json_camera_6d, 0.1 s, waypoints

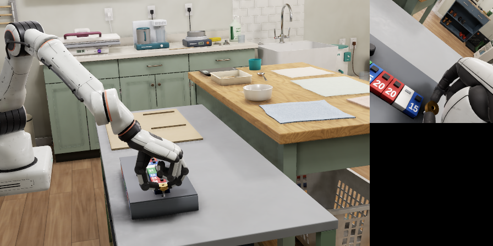R -59 188 1302, 5 97 26, 98 -10 19, 9, tips 25 45 154, 25 87 156, 9 64 89, -14 60 79, -31 60 72. Base. Camera 605, -5 -96 -27
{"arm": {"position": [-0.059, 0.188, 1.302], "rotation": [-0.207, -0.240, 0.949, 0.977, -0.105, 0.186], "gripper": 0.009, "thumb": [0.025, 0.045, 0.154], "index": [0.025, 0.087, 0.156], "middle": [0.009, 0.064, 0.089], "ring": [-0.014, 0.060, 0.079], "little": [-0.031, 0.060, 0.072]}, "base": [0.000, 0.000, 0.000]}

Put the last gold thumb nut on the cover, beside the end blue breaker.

{"arm": {"position": [-0.058, 0.194, 1.304], "rotation": [-0.207, -0.239, 0.949, 0.977, -0.104, 0.187], "gripper": 0.000, "thumb": [0.026, 0.052, 0.152], "index": [0.026, 0.080, 0.153], "middle": [0.009, 0.064, 0.089], "ring": [-0.014, 0.061, 0.079], "little": [-0.030, 0.059, 0.073]}, "base": [0.000, 0.000, 0.000]}
